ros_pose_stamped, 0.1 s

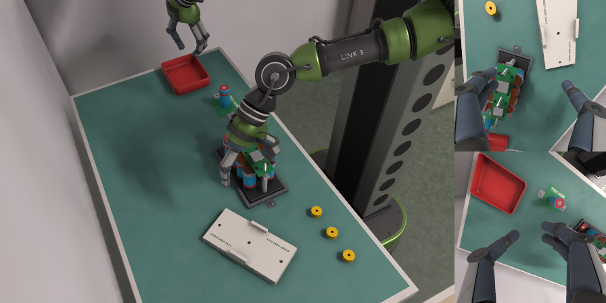R 363 -285 904, 0 0 -100, -58 82 0, 35, tips 0 -26 145, 12 26 146, -12 26 146. L 396 130 856, 0 1 -100, 98 21 1, 105, tips 0 62 145, 12 -61 147, -12 -60 147. Base. Camera 635 618 1557, -24 -60 -76, -90 43 -6
right_pose: {position: {x: 0.3628, y: -0.2848, z: 0.9041}, orientation: {x: 0.302, y: -0.953, z: 0.000, w: 0.000}}
right_gripper: {position: 0.0348}
right_thumb: {thumb_x: 0.0000, thumb_y: -0.0263, thumb_z: 0.1453}
right_index: {index_x: 0.0115, index_y: 0.0256, index_z: 0.1463}
right_middle: {middle_x: -0.0115, middle_y: 0.0256, middle_z: 0.1463}
left_pose: {position: {x: 0.3958, y: 0.1302, z: 0.8559}, orientation: {x: -0.629, y: -0.777, z: -0.005, w: 0.001}}
left_gripper: {position: 0.1053}
left_thumb: {thumb_x: 0.0000, thumb_y: 0.0619, thumb_z: 0.1452}
left_index: {index_x: 0.0115, index_y: -0.0606, index_z: 0.1467}
left_middle: {middle_x: -0.0115, middle_y: -0.0605, middle_z: 0.1465}
base: {forward: 0.0000, left: 0.0000, turn_left: 0.000}

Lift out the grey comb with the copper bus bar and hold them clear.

right_pose: {position: {x: 0.3627, y: -0.2846, z: 0.9042}, orientation: {x: 0.302, y: -0.953, z: 0.000, w: 0.000}}
right_gripper: {position: 0.0354}
right_thumb: {thumb_x: 0.0000, thumb_y: -0.0266, thumb_z: 0.1454}
right_index: {index_x: 0.0115, index_y: 0.0259, index_z: 0.1464}
right_middle: {middle_x: -0.0115, middle_y: 0.0259, middle_z: 0.1464}
left_pose: {position: {x: 0.3555, y: 0.0581, z: 0.8533}, orientation: {x: -0.677, y: -0.736, z: 0.000, w: 0.000}}
left_gripper: {position: 0.1058}
left_thumb: {thumb_x: 0.0000, thumb_y: 0.0626, thumb_z: 0.1451}
left_index: {index_x: 0.0115, index_y: -0.0608, index_z: 0.1465}
left_middle: {middle_x: -0.0115, middle_y: -0.0608, middle_z: 0.1464}
base: {forward: 0.0001, left: -0.0001, turn_left: 0.000}
